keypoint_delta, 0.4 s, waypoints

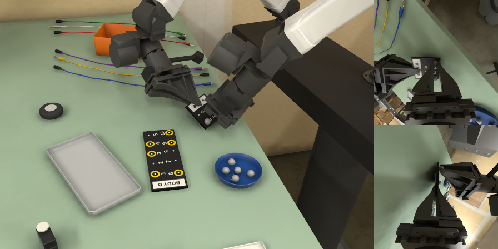R 39 529 783, 47 49 -73, 39 -86 -32, 5. L 97 539 770, -40 86 30, 76 50 -42, 13. Camera 563, 2 60 80, 100 -3 0

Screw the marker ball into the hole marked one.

R500500500502495498497505502 L502500501508509490490494509
